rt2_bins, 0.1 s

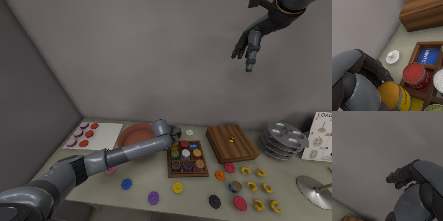R 577 -187 578, 0 0 -100, 100 0 0, 96, tips 17 -13 122, 29 106 123, 6 107 125, -18 107 121. L 557 19 103, 0 0 -100, -87 49 0, 40, tips 18 -18 123, 26 -75 125, 6 -75 124, -14 -43 56. Base. Camera 133 12 724, 73 10 -67, 14 -99 0

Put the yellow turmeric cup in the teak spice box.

0 128 128 128 128 128 128 0 128 128 128 128 128 128 128 128 128 128 128 128 129 129 123 128 128 128 187 128 128 128 128 128 128 128 128 128 128 128 128 128 128 128
